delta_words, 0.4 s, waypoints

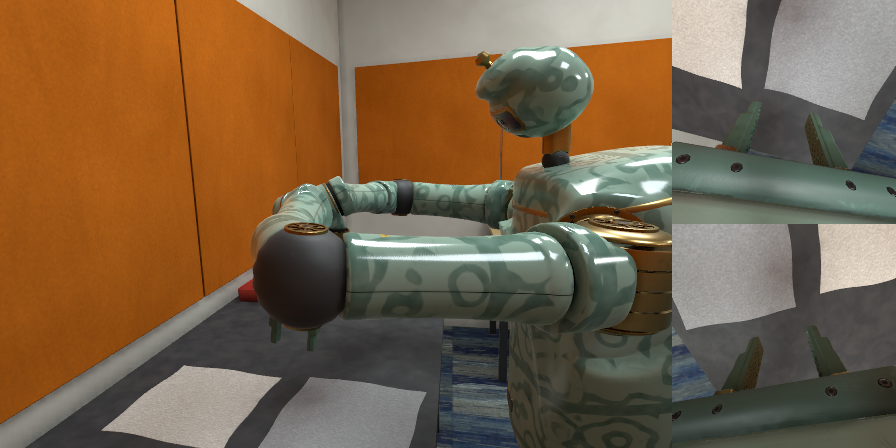R -36 305 863, -14 99 5, -95 -15 26, 51. L -83 303 681, -13 99 4, 95 14 -27, 52. Base. Camera 493, -1 17 99, 100 5 0

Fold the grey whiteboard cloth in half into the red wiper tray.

R right 10 down 14 near 4 tipnear 1 cw 1 tipright 1 L right 7 down 14 near 4 tipnear 1 cw 1 tipright 1 B500500500
